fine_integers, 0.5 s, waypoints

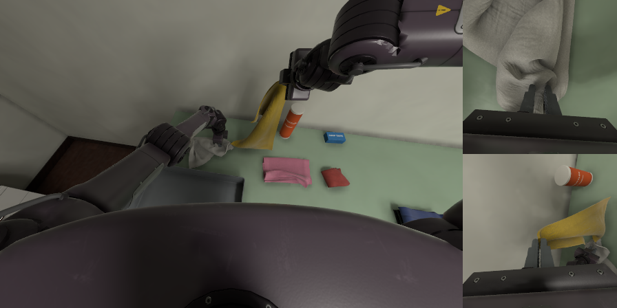R 541 -172 467, 74 -1 -67, -67 0 -74, 3. L 589 63 25, 0 0 -100, 99 -14 0, 16. Base. Head 0 62. Camera 120 -2 782, 47 0 -88, 0 -100 0
54145,-17240,46743,-17197,17368,-7769,264,58892,6300,2524,-23737,-20559,-40,1573,0,0,0,8,10822

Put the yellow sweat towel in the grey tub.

56106,-17221,39310,-17810,17988,-7071,9,58743,6561,2180,-23697,-20583,-13,1549,-9,2,-3,0,10822
